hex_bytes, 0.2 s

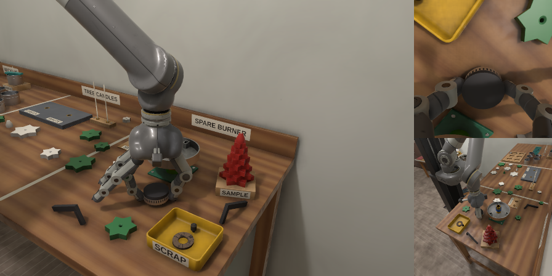R -97 414 564, -2 100 0, -99 -2 -12, 52, tips 0 -38 176, 30 123 158, 0 37 178, -30 122 159. Camera 1239, 2 43 90, 100 -5 0

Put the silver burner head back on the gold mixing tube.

7FF8017F4800800800C3880084A7E78007C88218007827CC8007CD825
